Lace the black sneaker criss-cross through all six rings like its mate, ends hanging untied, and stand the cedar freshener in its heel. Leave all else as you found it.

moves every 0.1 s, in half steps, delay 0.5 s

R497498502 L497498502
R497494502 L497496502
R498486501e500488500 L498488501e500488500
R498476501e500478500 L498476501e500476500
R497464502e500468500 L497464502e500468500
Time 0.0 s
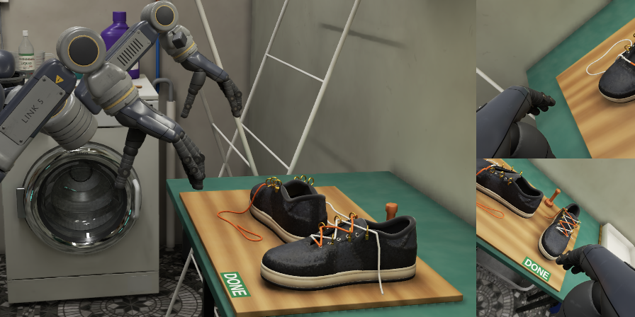C515 R471583530500600500597500523096t515488623i521606624m504606625r487607622l472604602e399586497 L487580657500600500403500477096t515512623i521394624m504394625r487393622l472396602e415578618

R497454502e503460501 L497456502e501458502
R498446501e503452501 L498448501e501452502
R498446501e503450501 L498446501e501452502
R497454502e500456500 L497452502e500456500
R497456502e500458500 L497456502e500456500
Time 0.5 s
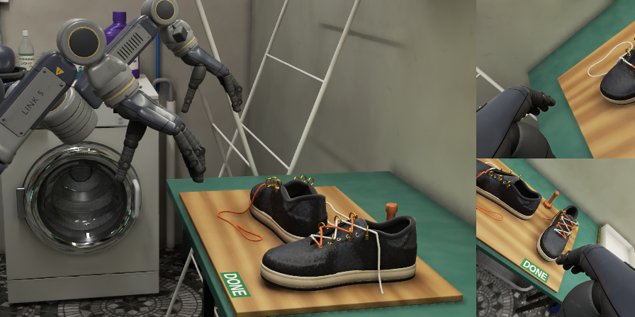C515 R471577530500600500597500523096t515488623i521606624m504606625r487607622l472604602e399581497 L487575657500600500403500477096t515512623i521394624m504394625r487393622l472396602e416573618

R497456499e500458500 L497458502e500458500
R498456501e502460499 L498458501e502460499
R497460502e500462500 L498460501e500462500
R497460502e500464500 L497460502e500462500
R497456502e503460501 L497458502e500460500
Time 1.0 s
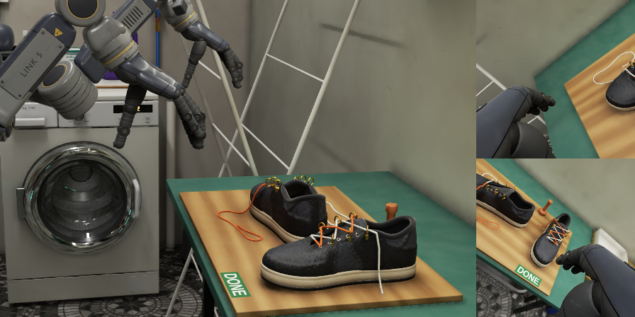C515 R471564530500600500597500523096t515488623i521606624m504606625r487607622l472604602e399568497 L487561657500600500403500476096t515512623i521394624m504394625r487393622l472396602e416560619

R497458502e500460500 L497458502e500460500
R498460501e500462500 L497458502e500460500
R498458501e500460500 L497458502e500460500
R497456502e500458500 L498458501e500458500
R497458502e500462500 L497460502e499460498
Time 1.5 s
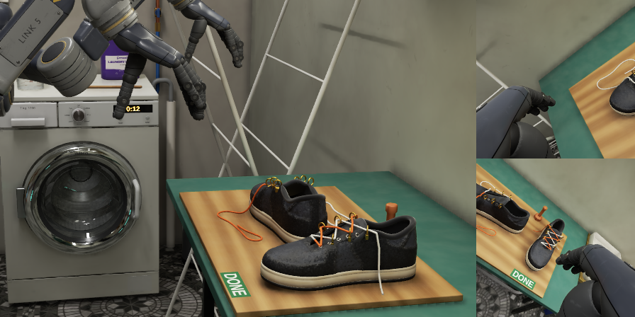C515 R471551530500600500597500523096t515488623i521606624m504606625r487607622l472604602e399556497 L487548657500600500403500477096t515512623i521394624m504394625r487393622l472396602e416549619

R497466502e498466501 L496466501e498466497
R497478502e497478499 L497478502e498476497
R496490501e498490501 L498490501e498488501
hold
hold
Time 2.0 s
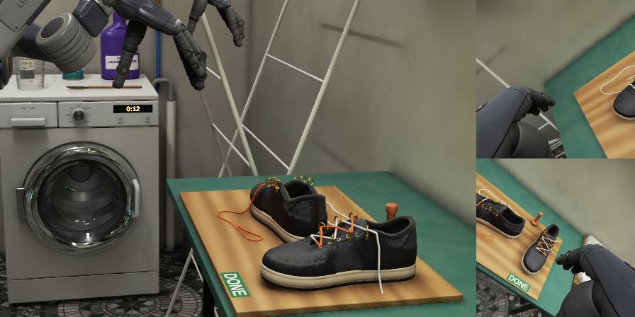C515 R471540530500600500597500523096t515488623i521606624m504606625r487607622l472604602e399545497 L487537657500600500403500476096t515512623i521394624m504394625r487393622l472396602e416537619

hold
hold
hold
Li499500500m500504500
Li498500500m500524497r500516501l500505502
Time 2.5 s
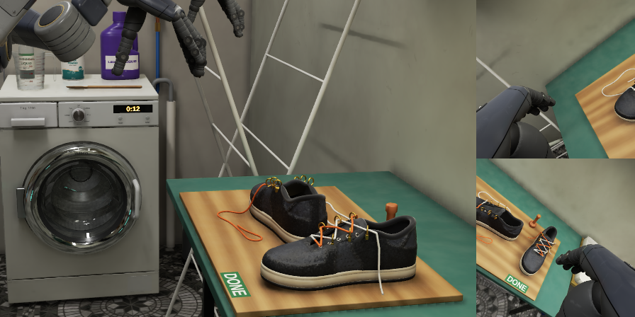C515 R471538530500600500597500523096t515488623i521606624m504606625r487607622l472604602e398542497 L487535657500600500403500476096t515512623i521394624m504394625r487393622l472396602e415534618

Li496500500m501550480r500544493l502529507
Li495500500m502554456r502562465l506558491
Lm502533457r503547448l507558463
Lm501512474r502519458l505532455
Lr501503481l501507468
Lm500501495r500500497l500500490
Lr500500498l501500498
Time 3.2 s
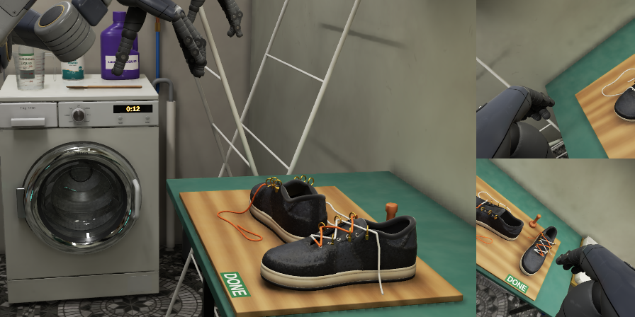C515 R471538530500600500597500523096t515488623i521606624m504606625r487607622l472604602e398542497 L487535657500600500403500477083t515512623i518395624m505434614r487426619l473415608e415534618

L498496504499500498500r500500498l501500498
L499490510499498496500
L503482519499494491500r500500498e513508513
L509472528496490486500r500500498e525512524
R499496503 L511460536495488482500l500499499e528510527
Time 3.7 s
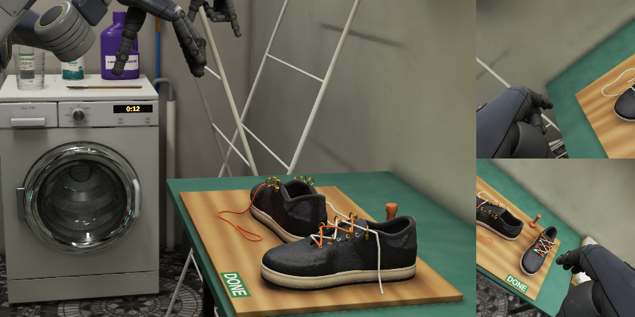C515 R471538530500600500597500523096t515488623i521606624m504606625r487607622l472604602e399542497 L487535657500600500403500477071t515512623i515396624m506456576r490460570l479462563e415534618

Re503496501 L511448543495486474500e530512535
L510440548496484472500e537516545
L510434551496486469500e541518555
L507428551499486465500e540524560
R497498502 L502422547500488464500e541526573
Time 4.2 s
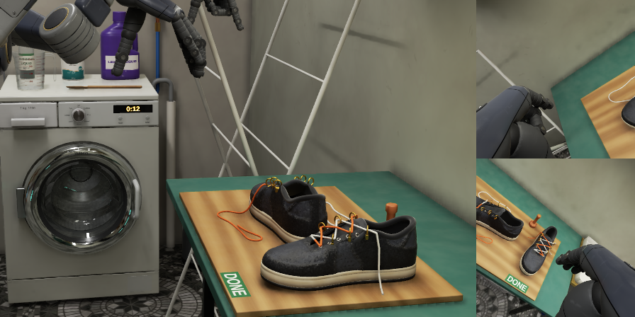C515 R471538530500600500597500523096t515488623i521606624m504606625r487607622l472604602e399542497 L489530661508600498405507471071t515512623i515396624m506456574r490460567l479462560e420535623

L498422540502492463500e538524580
L494430530506494465500e534530588
L492438520508498468500e529528596
L492454510508502473500e522528598
L493472500512504478500e514528608
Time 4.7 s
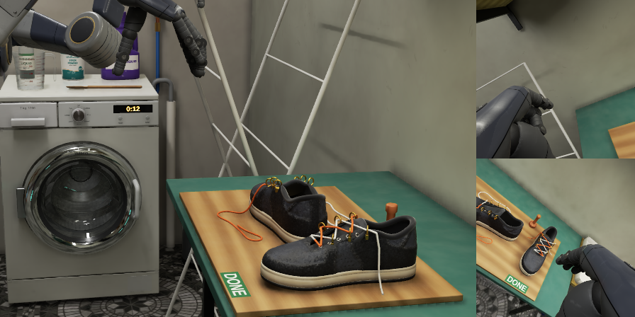C515 R471538530500600500597500524096t515488623i521606624m504606625r487607622l472604602e399541497 L494512674537593499416534458071t515512623i515396624m506456574r490460567l479461560e431540639

L494492492514508486500e506526614
L497518485514510496500e496526610
L501544483514512503500e486526605
L503568483511514509500e476526605
L501590487508514519500e469522602
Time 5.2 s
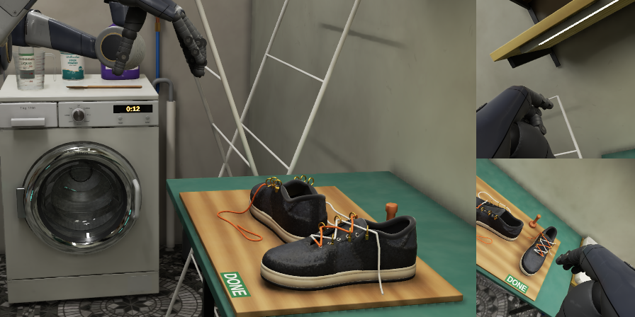C515 R471538530500600500597500523096t515488623i521606624m504606625r487607622l472604602e399542497 L494495680563578507431560460071t515512623i515396624m506456574r490460567l479461560e438548666

L496608493505512526500e461520597
L487622499504510531500e456520589
L480628506501508535500e451518582
L472628511497504535500e451516571
L464626514494502538500e451514561
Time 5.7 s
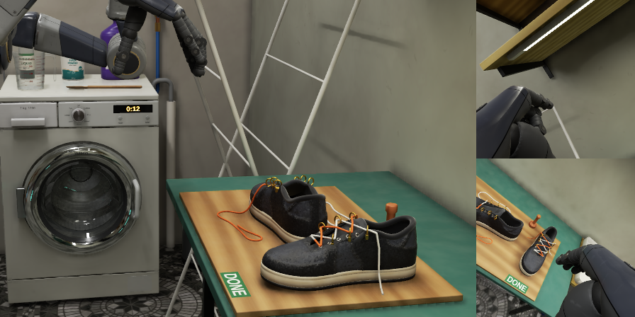C515 R471538530500600500597500523096t515488623i521606624m504606625r487607622l472604602e399542497 L494506676563577511427563475071t515512623i515396624m506456574r490460567l479461560e433555696

L458618516494500538500e453512552
L453606516493498536500e457510543
L452590515492498532500e459508536
L456576513493498526500e463506531
L461560509494498520500e471508521
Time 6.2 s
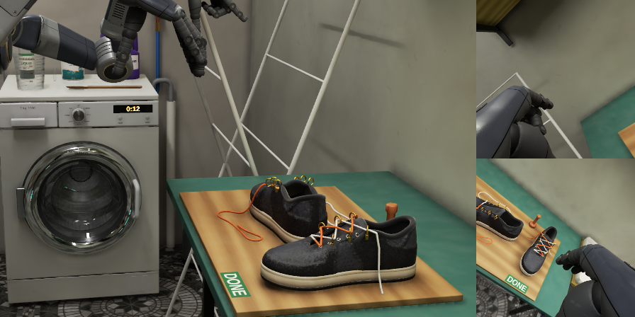C515 R471538530500600500597500523096t515488623i521606624m504606625r487607622l472604602e399542497 L489542676536593509409537481071t515512623i515396624m506456574r490460567l479461560e419560718

L468542506495498518500e481504515
L480526506496498512500e488498510
L491512504
hold
L498498501500500500500
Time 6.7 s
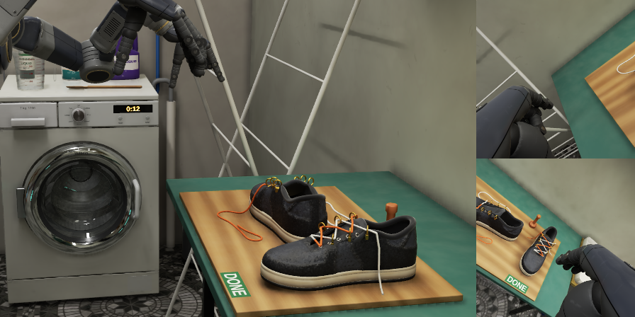C515 R471538530500600500597500523096t515488623i521606624m504606625r487607622l472604602e399542497 L476569680507600502403508478071t515512623i515396624m506456574r490460567l479461560e408563727

hold
hold
hold
hold
L495498503
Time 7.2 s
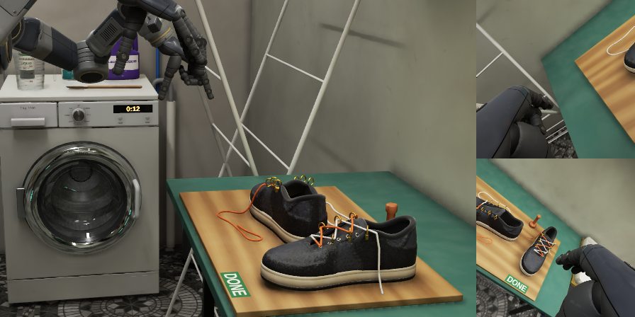C515 R471538530500600500597500523096t515488623i521606624m504606625r487607622l472604602e399542497 L472574680500600500403500477071t515512623i515396624m506456574r490460567l479461560e406563729

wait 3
Rm500499500
Ri498500500m500488501r500494501l500499500
Ri496500500m500457488r500467498l502482507
Ri495500500m502442464r502439474l505451500
Rm502457455r502446453l507438474
Ri498500500m502481466r504471452l505457454
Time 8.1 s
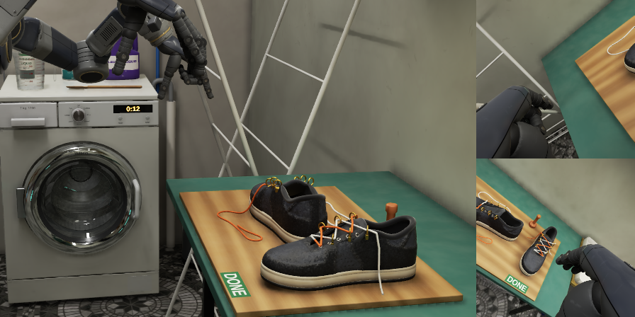C515 R471538530500600500597500523096t515488623i521606624m504606625r487607622l472604602e399542497 L472574680500600500403500477071t515512623i515396624m506456574r490460567l479461560e406563729

Rr502495472l503486462
Rm500498493r500499489l501500481
Rm500500495r500500495l501501493
R502506518t500507501i500493501m500500497 Lt500493501i500507501
R509522554t500512501i500489501 L496496501t500488501i500512501
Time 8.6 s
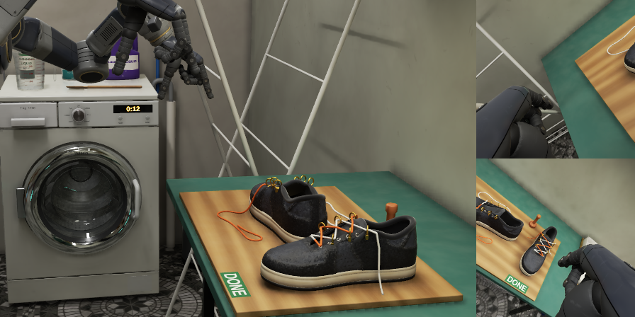C515 R471538530500600500597500523072t515488623i516604624m506545582r490541579l478539580e399542497 L472574680500600500403500477071t515512623i515396624m506456574r490460567l479461560e406563729

R517536580t500513501i500487501 Lt500487501i500511500
R521540589t500511498i500487492e539506508 L498498501t500489497i500506498
R519540591t500511491i500486486e543500510 L498496501t500489491i500508488
R518538589t501513483i501488484e549500513 Lt501487483i501512482
R517538587t501509485i501490490e554500517 L497496502i501510485
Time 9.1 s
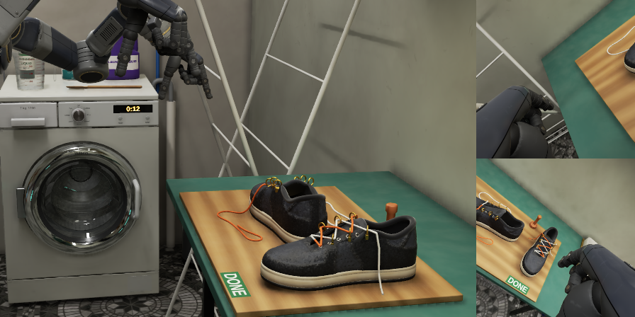C515 R472540535500600500597500523061t515495624i515598625m506543574r490540566l479539560e401543497 L471574680500600500403500477060t515505624i515404627m506456574r490460567l479461560e406563729

R518540586t500511491i501490496e555498519 L497496502t500489491i501510493
R518540586t501511497i501491499 Lt500489497i501510499
R517538587t501510499 L497496499t501490499i501512500
R520538588t501509499i501495500 Lt501491499i501506499
R518540586t500500499i500498499 L498496501t500497500i500502499r500500499
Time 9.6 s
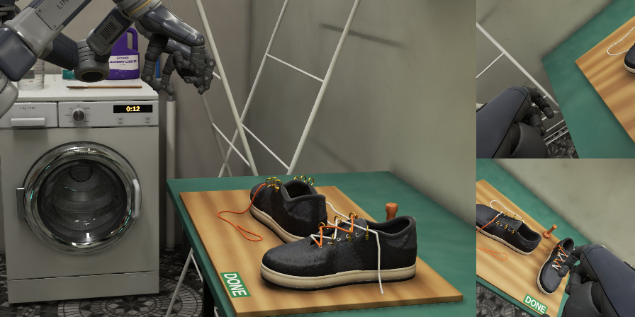C515 R478552560500600500597501523030t517514610i516576609m506543574r490540566l479539560e414543500 L472573680500600500403500477032t517486610i516422609m506456574r490460567l479461560e406562729

R518538586t500502498i501491497m500500498r500500498l500500498e566500545 L497496502t500498498i501507496m500500498r500500498l500500499
R518538586t500499500i500498500m500501500r500499500l500499500e564498549 L496496501t500501500i500502500m500501500r500500499l499500500
R518538586t500502501m500500501r500500501l500500501e563502559 L497496499t501498500m500500501l500500501
R518538586t500503500i500498500m500500501r500500501l500500501e560504566 L497496499t501495498i501504499m500500499r500500499l500500499
R515532569t501511496i502490495m500500497r500501498l500501498e545504554 Lt500499500i500499501m500500501r500500501l501500500
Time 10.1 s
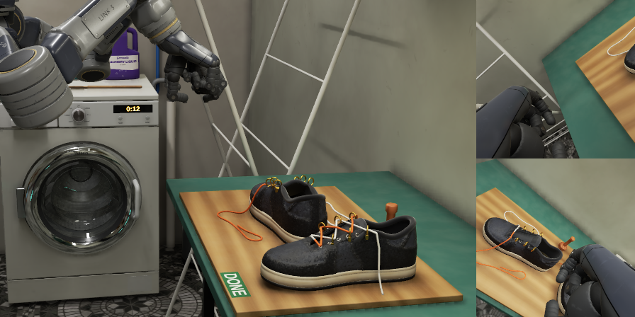C515 R483564584499600500597501523012t517528606i518566608m506543574r490540566l479539560e432543510 L472572680500600500403500477012t517472606i517434608m506456574r490460567l479461560e406562729

R505516533t500501500i500501500m500501500r499500500l500500499 L498498501t500500501
Ri499504502m500500501r500500501 Lm500500501
R496496498m500500502r500500501
hold
hold
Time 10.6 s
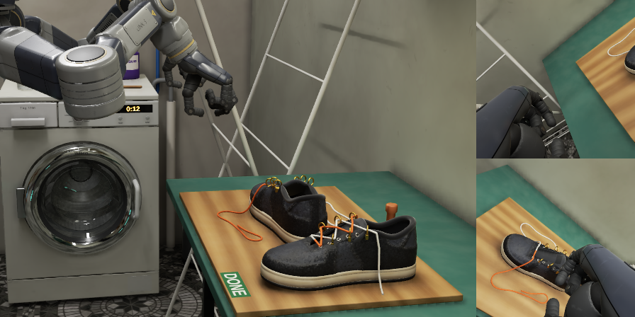C515 R489574607499600500597501523005t517532605i518560606m506543573r490540566l479539559e448543526 L471572680500600500403500477006t518469605i518439606m506457573r490460565l479461559e407561729

hold
hold
hold
hold
R497498499 B504495500
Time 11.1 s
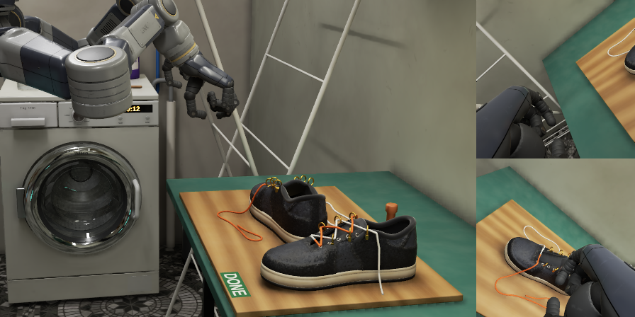C515 R489574608500600500597500523009t517530606i518564608m506543574r490540566l478539559e449543526 L471571680500600500403500477009t518470607i518436608m506457574r490460566l479461560e407561729

B511485499
B519473499
L508502490501500502500 B525464498
B530457497
B533453497
B534452498
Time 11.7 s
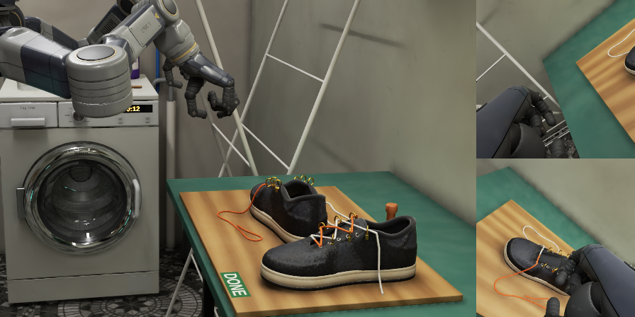C515 R490574607500600500597500523009t517530606i518564608m506543574r490540566l478539559e451543524 L473571679501600500403501477009t518470607i518436608m506457574r490460566l479461560e409561727

B533454498
B529458498
B524465498
B518475498
B510486499
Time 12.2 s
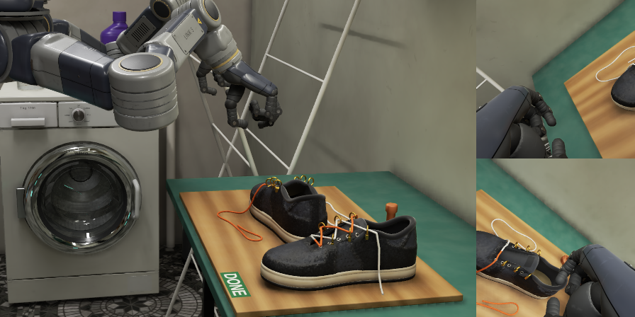C515 R514575585500600500597500522009t517530606i518564608m506543574r490540566l478539559e472543504 L497572657500600500403500478009t518470607i518436608m506457574r490460566l479461560e432561707

L491498508
hold
hold
hold
hold
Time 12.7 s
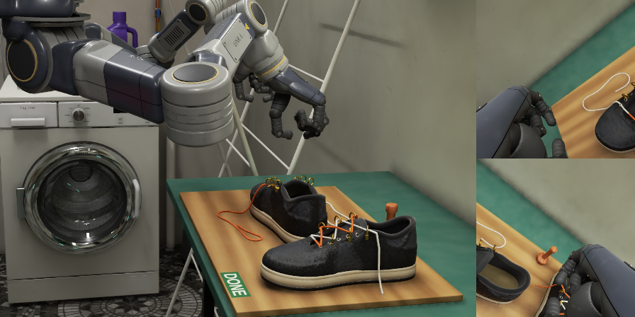C515 R530575569499600501598501522009t517530606i518564608m506543574r490540566l478539559e487543489 L513572642499600501402500478009t518470607i518436608m506457574r490460566l479461560e448561693

hold
hold
hold
hold
hold
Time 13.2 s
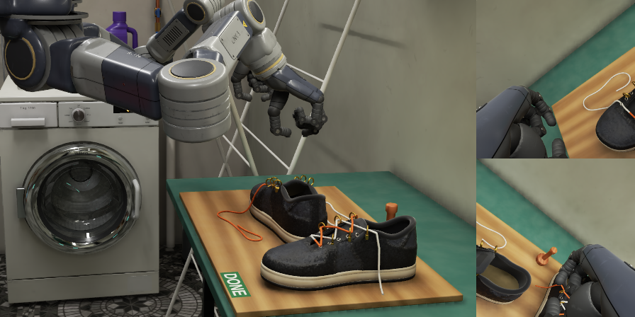C515 R528574570500600500598500522009t517530606i518564608m506543574r490540566l478539559e487543490 L512572643500600500402500478009t518470607i518436608m506457574r490460566l479461560e448561693

R525522527500498500500 L499498496514516493500
R551544555501494502500 L500498493529530486500
R558552567501492504500 L499498496534534482500
R558550567499494503500e532514560 L497498495533536481500
R556550564499494503500e529512562 L496496493533536481500
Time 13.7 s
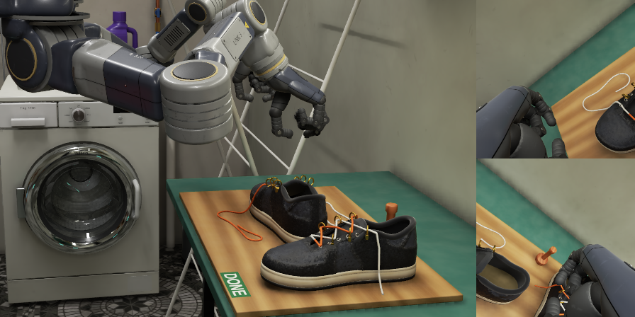C515 R528574570500600500598500522009t517530606i518564608m506543574r490540566l478539559e487543489 L512572643500600500402500478009t518470607i518436608m506457574r490460566l479461560e448561693

R556550564501492502500e526518569 L496496493532534484500
R555552565501492502500e522520569 L498498494532534484500
R552554564503494501500e518518572 L498500494533536481500
R548556566502496499500 L498500497533536481500
R541558566502496496500 L496500498532534484500
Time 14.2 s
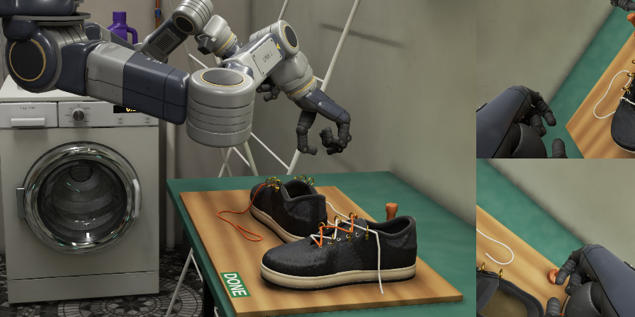C515 R544588587496600500596504528009t517530606i518564608m506543574r490540566l478539559e496548505 L513571643520594527402517513009t518470607i518436608m506457574r490460566l479461560e445559696

R532562563502498492500 L496500498532534484500e463486524
R522568555501500490500 L497500495531536482500
R504576536502502489500 L497498495531536482500
R488578518501504487500e489532517 L498498497531532485500
R486548504e493520507 L498500497519520490500
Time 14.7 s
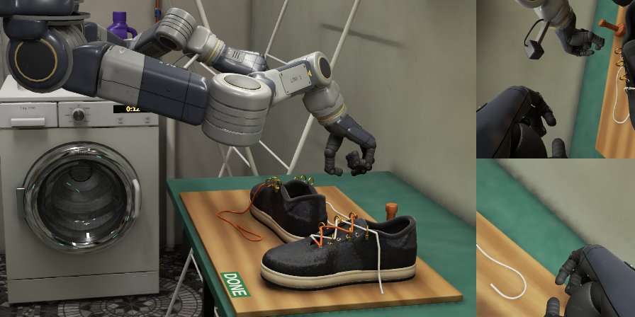C515 R558603605495600501594505533009t517530606i518564608m506543574r490540566l478539559e500553525 L514570642547577544417522551009t518470607i518436608m506457574r490460566l479461560e437557702

R493514500e497508502
hold
hold
hold
hold
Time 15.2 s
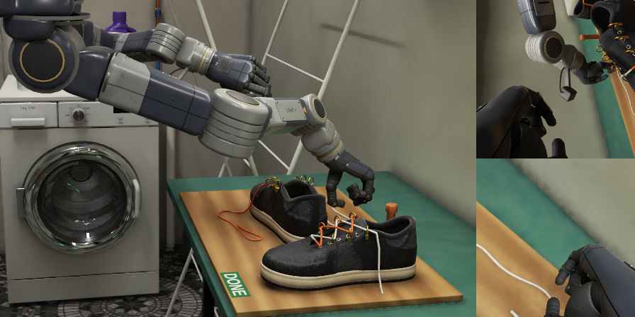C515 R560622614503600501595497532009t517530606i518564608m506543574r490540566l478539559e498561535 L515569642570556545438515577009t518470607i518436608m506457574r490460566l479461560e427553707

R498498497 L498498497
L499498496
hold
hold
hold
R507514510502498499500t500505500i500495500
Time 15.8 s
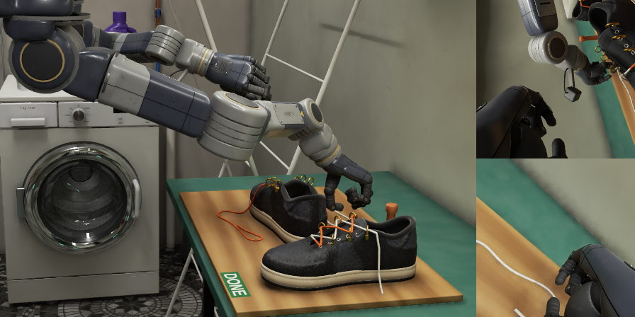C515 R560622614503600501595497531009t517530606i518564608m506543574r490540566l478539559e498561534 L515569641570556545439515578009t518470607i518436608m506457574r490460566l479461560e427553707

R514528517502496499500
R510532512i501495500
R503526505i501495500
Ri501495500
R496502498t500502500i500495500
Rt500503500i500495500
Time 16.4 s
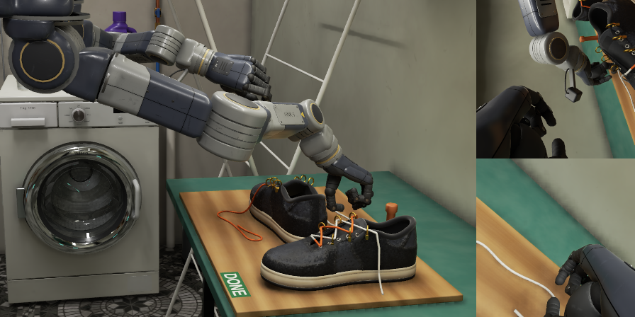C515 R561624616503600502595496532006t517532606i518562608m506543574r490540566l478539559e498562537 L515569641570556545439515577009t518470607i518436608m506457574r490460566l479461560e427553707

R498500497t500503500
Rt500503500i501495499
Rt500504500i501495499
Rt501504500i501495499
Rt500505500
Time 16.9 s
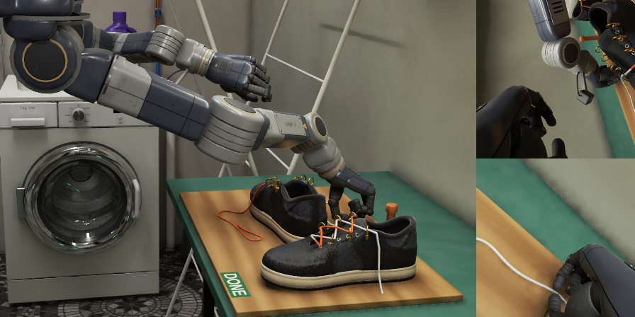C515 R562629617504600502594496533000t517536606i519555608m506543574r490540566l478539559e497564539 L515569641570556545439515577009t518470607i518436608m506457574r490460566l479461560e427553707

Rt500501499i500498499 L499500498502500499500
R499494498t501505497i501495496m500500499r500500499 L503504493506504494500
R499482498t501508495i501492494m500500497r500500497l501500498 L508506487511508488500
R497454499t501510494i502491493 L510506486512510485500
R492428503i500491494m500500497r500500497l501501497e513466494 L510508486512510485500
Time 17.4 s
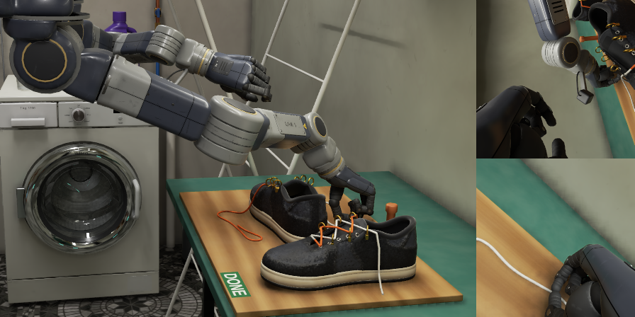C515 R562629617504600502594496533000t518539608i520551609m506543574r490540566l478539559e497563539 L515569641570556545439515577009t518470607i518436608m506457574r490460566l479461560e427553707

R480410513499506503500m500500497r500500497e514456503 L508510487513510484500
R469406523501514504500m500500497l501500498e513456516 L509508489513510484500
R464406529501516504500m500500497r500500497l500500498e511456524 L512508490514510486500
R462406530501516504500m500500497l500500498e508456531 L511508488513510487500
R459406529502516506500m500500497r500501497l500500498e506454534 L510510486512510485500
